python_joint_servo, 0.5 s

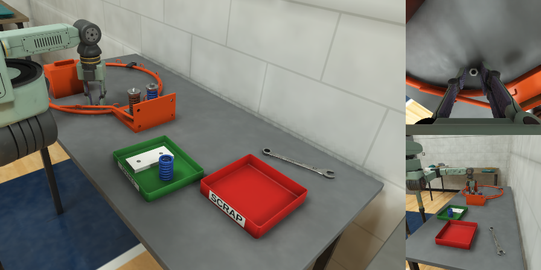R joints -102 94 87 100 86 92 -51, 548 400 20, 0 0 -100, 79 -62 0, 30. Torso joints 608. Base. Camera 150 -565 536, 59 60 -54, 74 -67 7
arm.servo_j([-1.772, 1.633, 1.524, 1.752, 1.499, 1.604, -0.890])
arm.gripper.move(0.030)
torso.move(0.608)
base.move(0.000, 0.000, 0.000)

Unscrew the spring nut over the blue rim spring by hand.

arm.servo_j([-1.745, 1.687, 1.437, 1.736, 1.431, 1.681, -0.412])
arm.gripper.move(0.027)
